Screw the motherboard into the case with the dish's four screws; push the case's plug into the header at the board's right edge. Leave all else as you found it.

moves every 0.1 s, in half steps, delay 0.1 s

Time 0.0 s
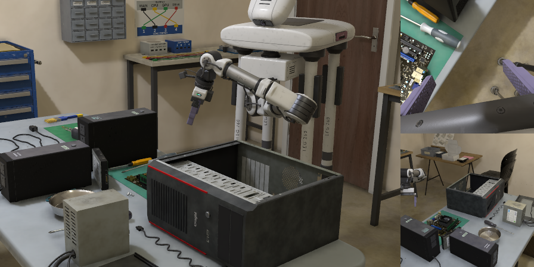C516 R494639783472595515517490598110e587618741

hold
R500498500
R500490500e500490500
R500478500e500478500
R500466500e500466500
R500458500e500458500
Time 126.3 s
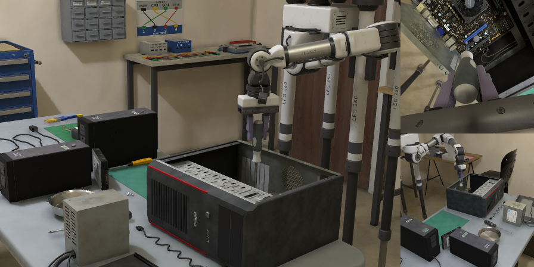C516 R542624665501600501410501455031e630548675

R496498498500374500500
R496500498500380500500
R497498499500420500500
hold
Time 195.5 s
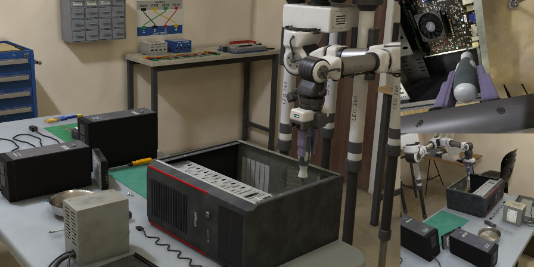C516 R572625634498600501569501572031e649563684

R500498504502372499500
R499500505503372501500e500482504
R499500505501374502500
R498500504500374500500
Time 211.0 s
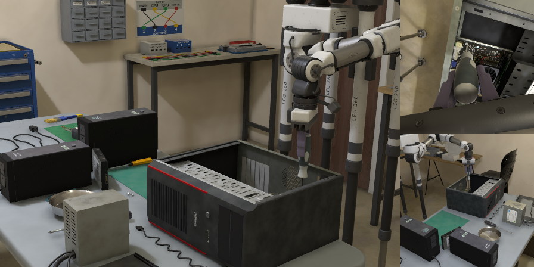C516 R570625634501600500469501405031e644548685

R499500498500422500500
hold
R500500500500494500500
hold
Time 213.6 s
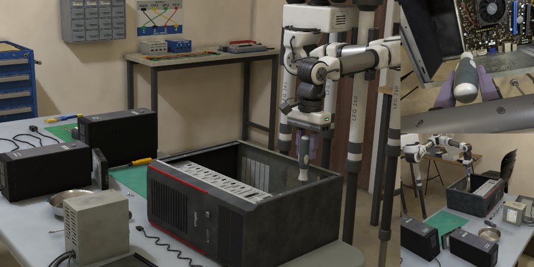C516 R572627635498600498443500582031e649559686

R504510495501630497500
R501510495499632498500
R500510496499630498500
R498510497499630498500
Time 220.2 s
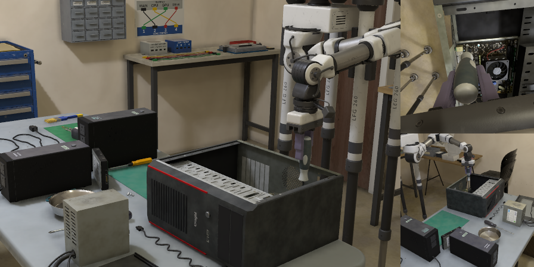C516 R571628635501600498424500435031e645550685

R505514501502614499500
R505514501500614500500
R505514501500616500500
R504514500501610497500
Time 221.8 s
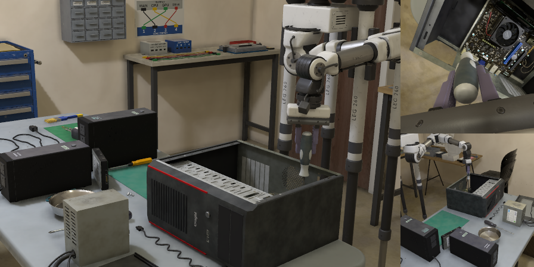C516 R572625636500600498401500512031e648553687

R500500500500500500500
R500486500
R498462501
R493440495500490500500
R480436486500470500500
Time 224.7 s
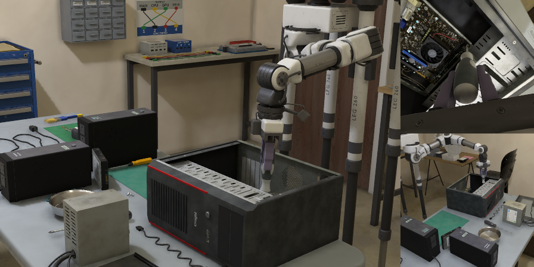C516 R542627611497600496506497400031e616552667

R499508503494590497500
R499508503493616495500
R502508503493622495500
R503508505493624495500
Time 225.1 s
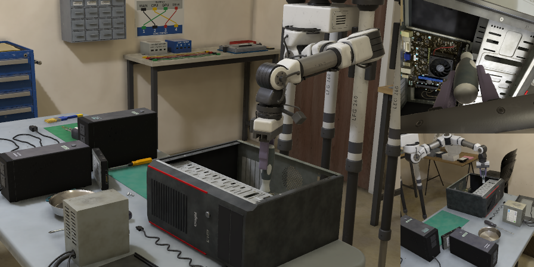C516 R542627612497600494440494420031e617555667

R505508504493624495500
R506508503493624495500
R505508501493622495500
R507508500494622494500
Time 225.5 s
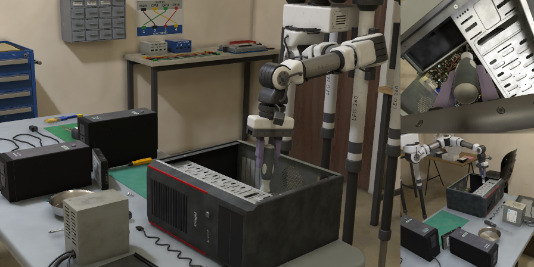C516 R543627612495600493401494491031e621558668

R506508499494622494500
R506508499494624494500
R505506497493624492500
R507506496493624492500
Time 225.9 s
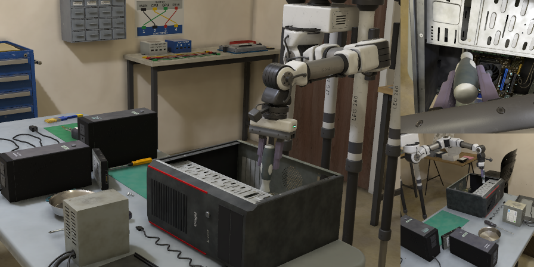C516 R544627612493599493420498560031e622560668

R506506494493622492500
R506506494493622492500
R503506494492622493500
R501506495492624493500
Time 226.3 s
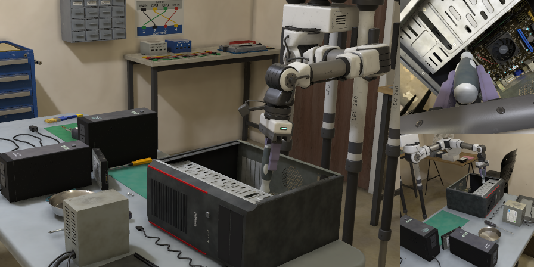C516 R545627611491600496501505600031e623564668

R500506493492624493500
R499506494492622493500
R499506494492622493500
R497506495491622492500
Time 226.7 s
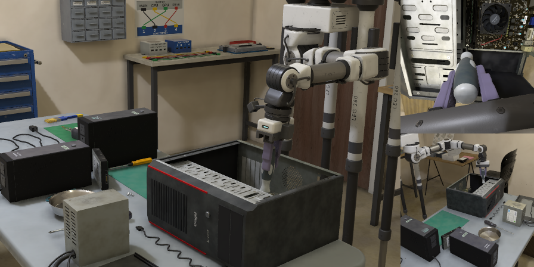C516 R544627610492600498575508566031e621566667

R495506496491624492500
R494506497491624492500
R496506498492622493500
R496506500492622493500
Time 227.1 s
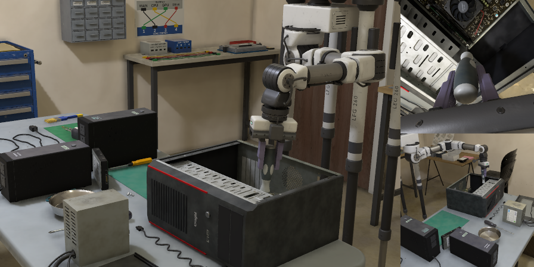C516 R543627610494600499600506498031e619567666

R496506500492616493500
R496506500493578495500
hold
R502506499
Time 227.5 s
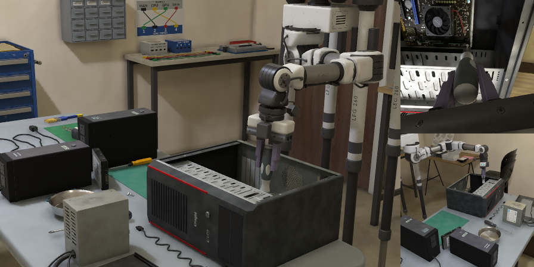C516 R542627610496600498579502438031e618568665

hold
hold
R502498499
R503492501500492500500
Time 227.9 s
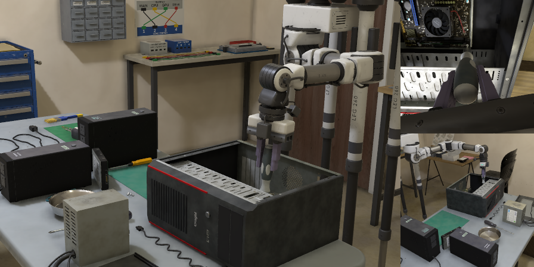C516 R543627610496600498579502438031e618568665

R504486500503452501500
R504486500506408503500
R504490500507380505500
R503496501508374507500
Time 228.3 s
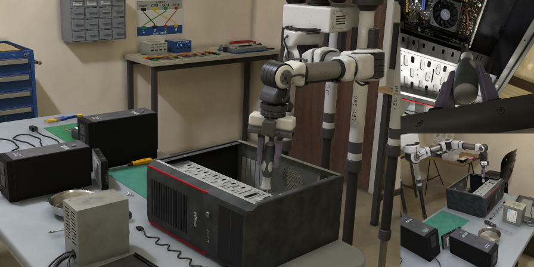C516 R543625610495600498597504475031e619566666

R503498501508374507500
R503500501508374507500
R504500502508374507500
R504500502508374507500
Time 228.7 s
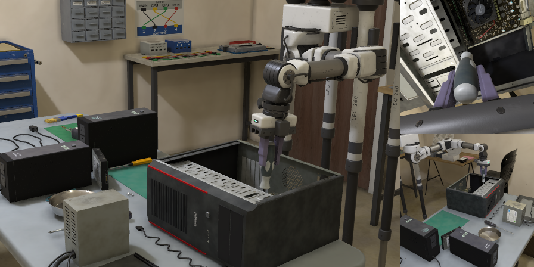C516 R544625610493600498582507557031e620565666

R502500503508374507500e510492506
R500500504508372507500
R499500505510372506500
R499498505510374506500
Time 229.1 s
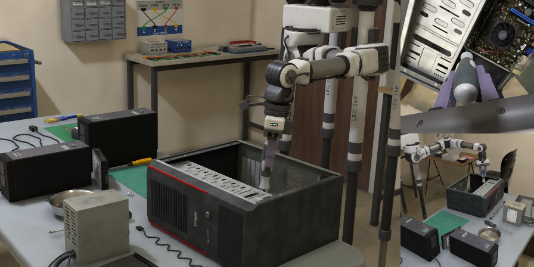C516 R544625611492600496508505600031e622563667

R498498504507374505500
R498498504507374505500e499486503
R498500504508372507500
R495500503508372507500
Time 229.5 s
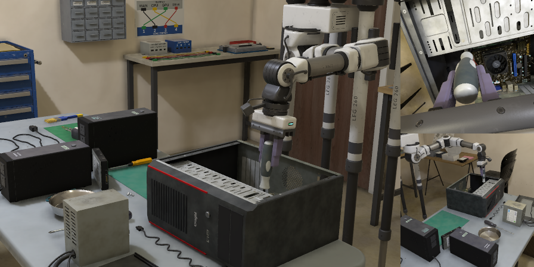C516 R544625612493600494429499571031e622559668

R494498501507374505500
R494498501507374505500
R494498501508374507500
R495498499508372507500
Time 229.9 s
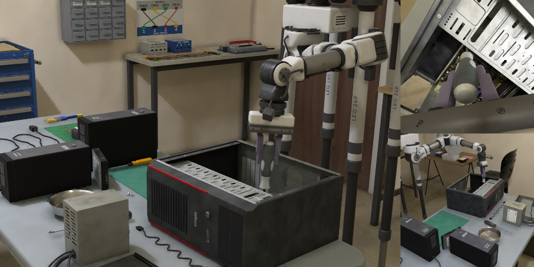C516 R543625612495600493402494481031e619555668

R496500498508372507500e485486497
R495498496507372505500
R496498498508374507500
R496498498508374507500
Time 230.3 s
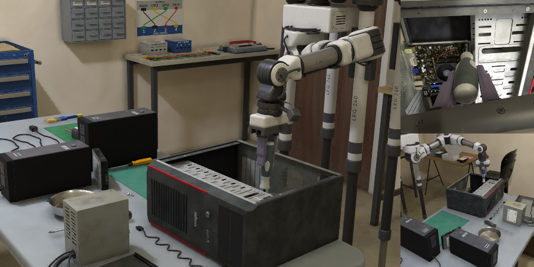C516 R542624611497600495452494412031e616551668

R500498496508374507500
R497498495507382505500
R498500497506422503500
R499500498503466501500
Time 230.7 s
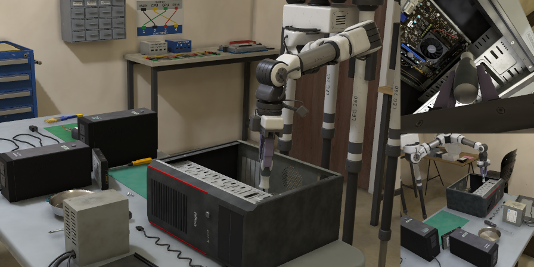C516 R541624610497600496525497403031e613548668

hold
hold
R501498502500500500500
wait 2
R504504500
R507510500499500503500
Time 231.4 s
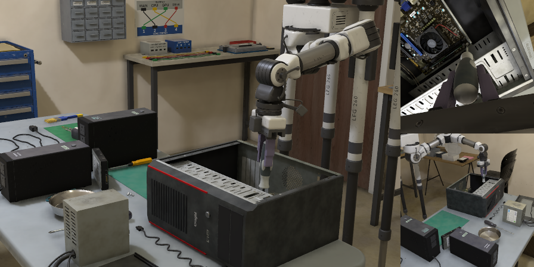C516 R542624610497600497529498404031e614548668

R507512500
R503510501
R497510499
R497512499499508498500
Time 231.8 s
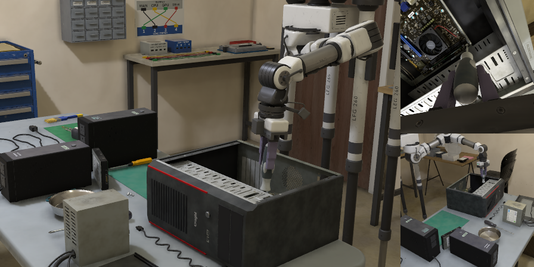C516 R543626610496600496529498404031e615549668

R497508502496548498500
R498506504493592495500e510522497
R500506504493620495500
R502506503493626495500
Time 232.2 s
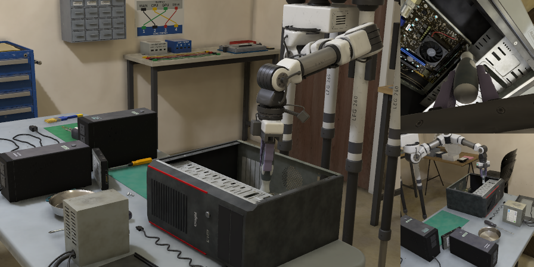C516 R542627611497600495489495401031e616552668

R503506505493628495500
R503506505492628493500
R505506504492628493500
R505506501493628495500
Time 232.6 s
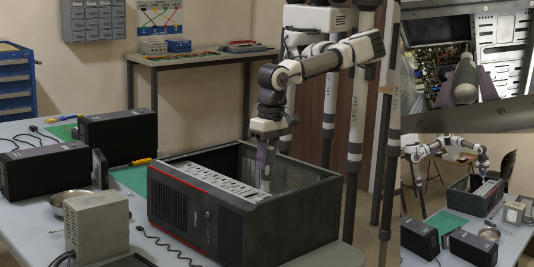C516 R542627612496600494417493445031e619555668

R507506500493628495500
R507506500492628493500
R506504499492626493500
R506504499492626493500
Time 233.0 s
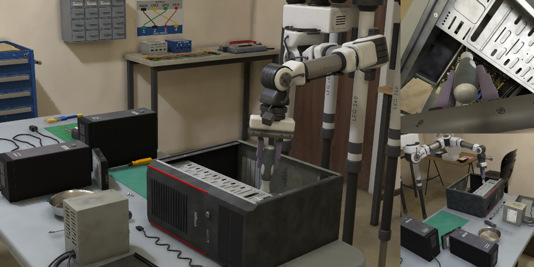C516 R543628612494600494404496528031e622559668

R507504496492628493500
R506504494492628493500
R505504493492628493500
R503504494492628493500
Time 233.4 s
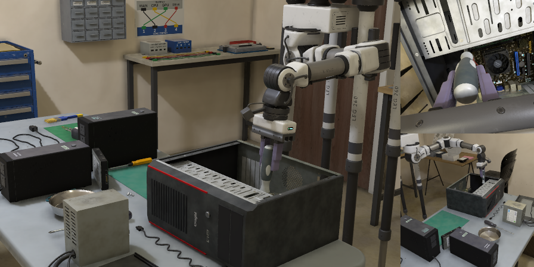C516 R544628612492600495450501586031e623562668

R501504495492628493500
R500504493492626493500
R499504494492626493500
R499502494492628493500
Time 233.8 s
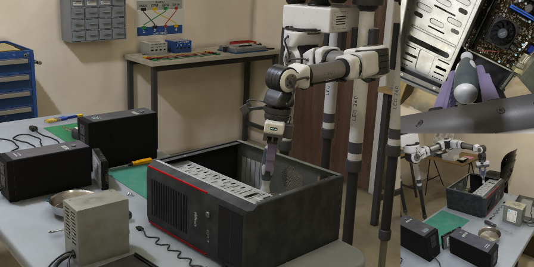C516 R545628611492600497533506594031e622565667

R497502495491628492500
R495502496492628493500
R496504498492626493500
R496504498492626493500
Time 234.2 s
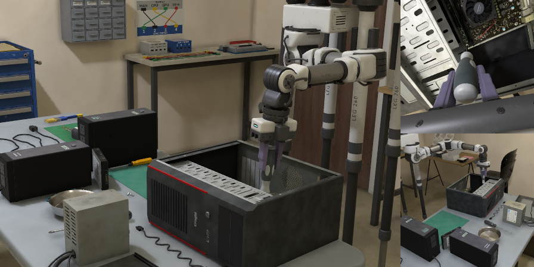C516 R544628610494600498597507525031e620567666

R496504500490626494500
R496502500492620493500
R498496501493580495500
R501490502496526498500
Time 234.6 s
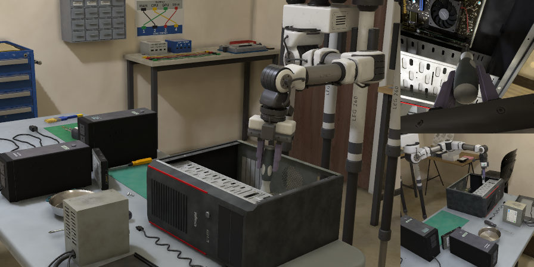C516 R543628610495600498584503445031e619568665

R504484502503458501500
R504484500506408503500
R503490498507380505500
R504496500508374507500
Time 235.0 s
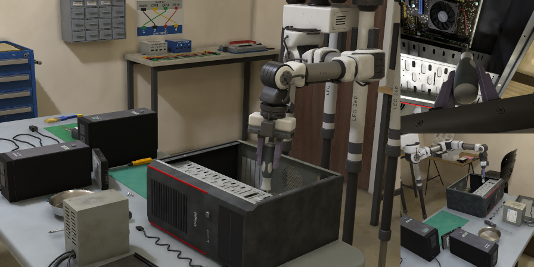C516 R543625610495600498597504477031e619566666

R504498502508374507500
R504500502508374507500
R501500502508372507500
R502500503508372507500
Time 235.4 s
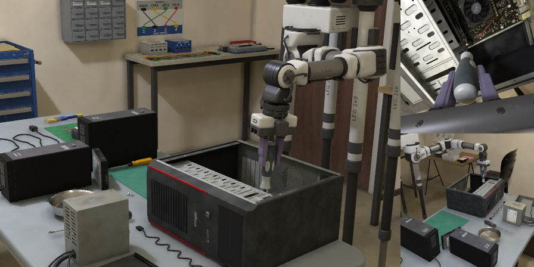C516 R544625610493600497580507559031e621564667

R502498503508374507500
R500498504508374507500
R500500504510374506500
R499500505510374506500
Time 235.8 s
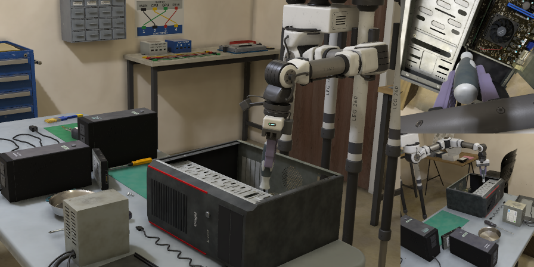C516 R544625611492600496506504600031e622561668

R498500504507372505500
R496498505507372505500
R495498503507372505500
R495498503508374507500e493488500
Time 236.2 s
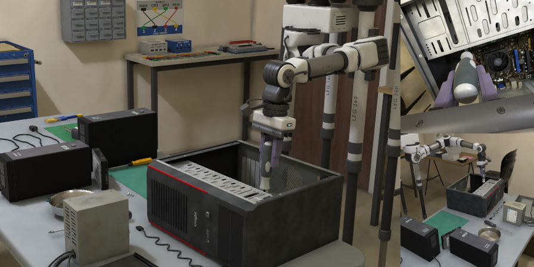C516 R544625611493600495435500576031e621558668

R494500501508374507500
R496498500508374507500
R495498499507372505500
R495498499507372505500
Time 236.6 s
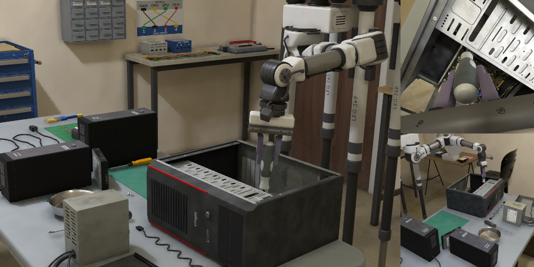C516 R543625612494600494400494500031e620555668

R495498499507374505500
R496500498508374507500
R498498497508374507500
R498498497508372507500
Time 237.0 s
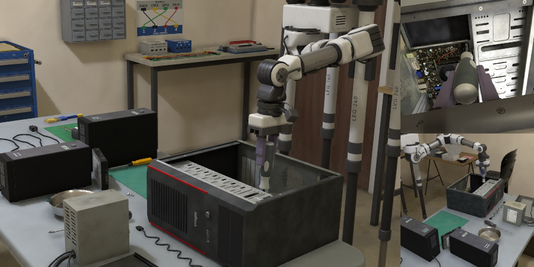C516 R542625611496600495445493417031e616549668

R498498497508372507500
R497498495507382505500e487486501
R501500497506422503500
R499498498503466501500
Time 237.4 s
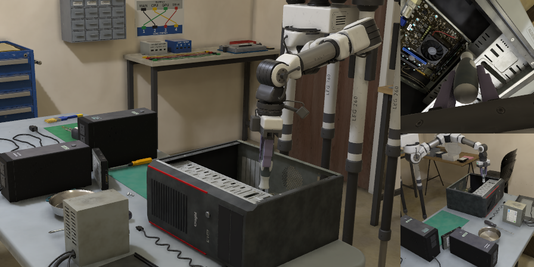C516 R541624610496600496524497403031e613547669

hold
R500498500
hold
R503504501
R505508501
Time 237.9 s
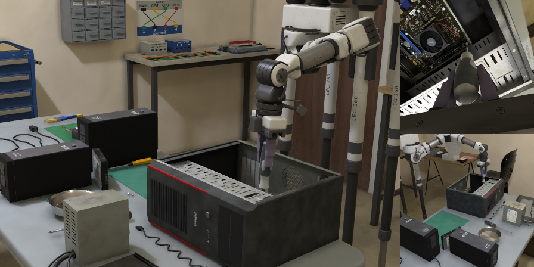C516 R542624610496600497531498405031e613546669

R507510500
R504510500
R500510500
R498512501
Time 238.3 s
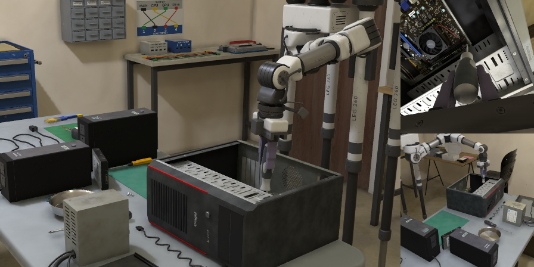C516 R543627610496600497531498405031e614547668

R498510501497526499500
R499508503495572499500
R499508503493610495500
R499508503493624495500
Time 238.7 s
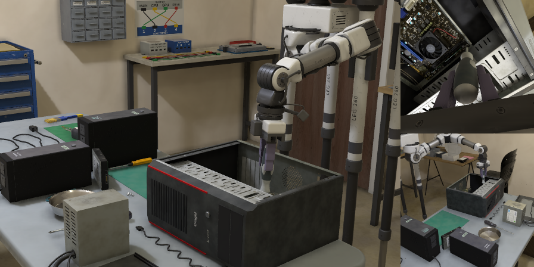C516 R542627611496600496501496400031e615549668

R500508504493628495500
R503508505493628495500
R503508505493628495500
R505508504493628495500
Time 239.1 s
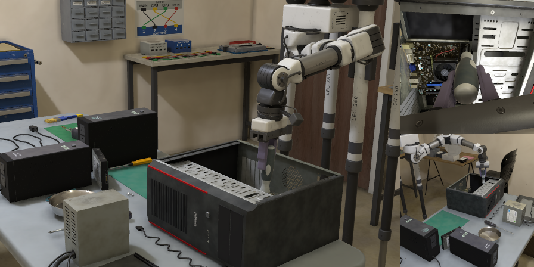C516 R542627612496600494433493427031e617552668

R505508501493628495500
R505508501492628493500
R506508499493628492500
R506508499493628492500
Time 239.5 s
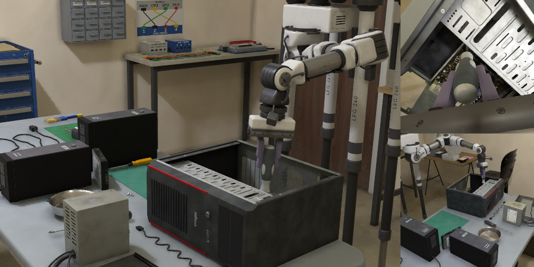C516 R543627612494600493401495515031e621557668

R507508496493628492500
R507508496492628493500
R507506496492628493500
R504506495491628492500
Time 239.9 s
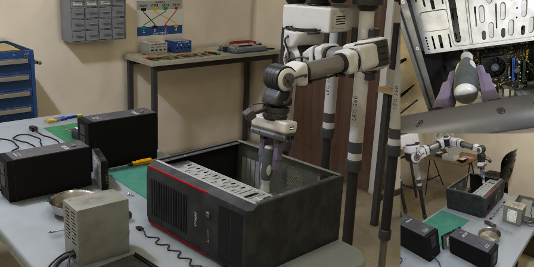C516 R544627612492600495448500585031e623561668

R503506494491628492500
R502506492491628492500
R500506493491628492500
R499506494491628492500
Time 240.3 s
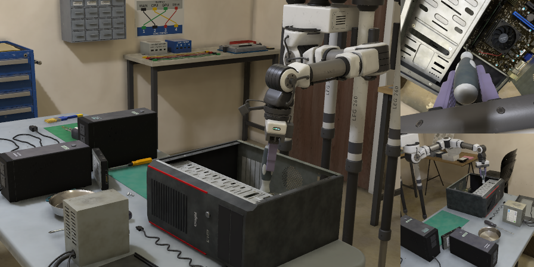C516 R545628611492600497532506595031e622564667

R497506495491628492500
R497506495491628492500
R495506496492628493500
R495506496492628493500
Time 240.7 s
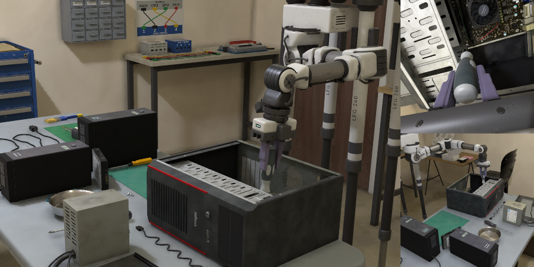C516 R544627610493600498593507537031e620566666

R495506499492628493500
R496506500492628493500
R497502502492602493500
R499496503495556496500
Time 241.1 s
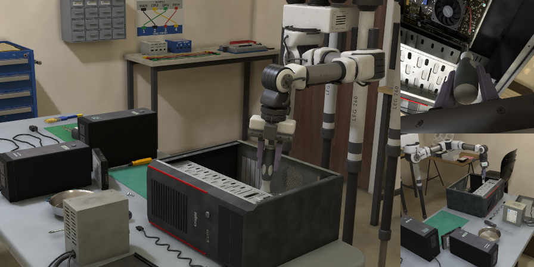C516 R543627610495600498593504462031e619567666

R503490501500492500500
R504484500504432502500
R504486500507392505500
R503494501508376507500
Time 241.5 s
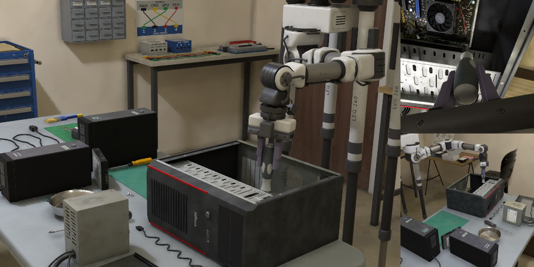C516 R543625610495600497595504468031e619565666

R503500501508374507500
R503500501508374507500
R504498502508374507500
R504498502508372507500
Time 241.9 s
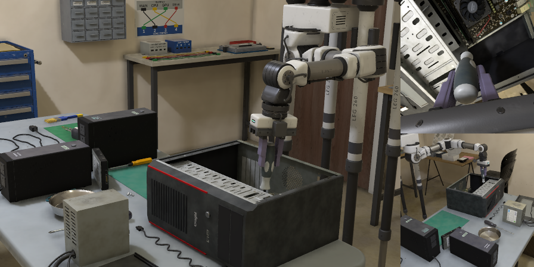C516 R544625610494600497591507541031e620564667

R502500503510372506500
R500500504510374506500
R500500504508374507500
R499498503507374505500
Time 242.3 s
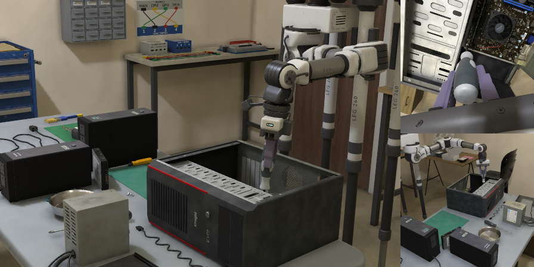C516 R544625611493600497516505599031e621560668

R499500505507372505500
R496498505508374507500
R496498505508374507500
R497498502508374507500
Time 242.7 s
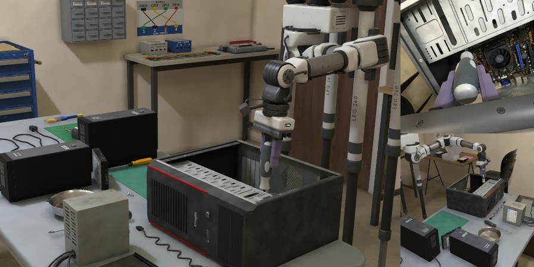C516 R544625611493600495443500582031e621557668

R494500501507372505500
R494500501507372505500e488484500
R493498500508372507500
R495498499508374507500
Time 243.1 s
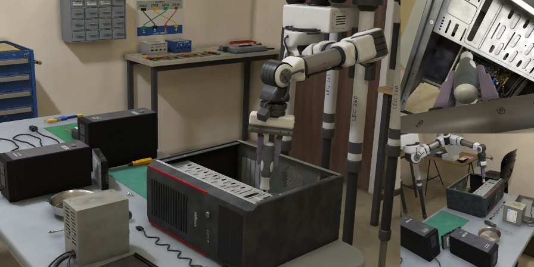C516 R543625612495600494401495510031e619553668

R496498498508374507500
R496498498507374505500
R496498498508372507500
R496498498508372507500
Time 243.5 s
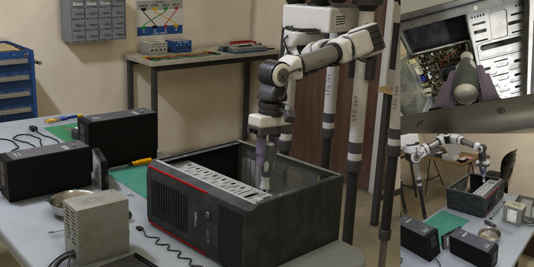C516 R542625611496600495437493423031e616548669

R498498497508374507500
R498500497510374506500
R500498496507400505500
R501500497504444502500
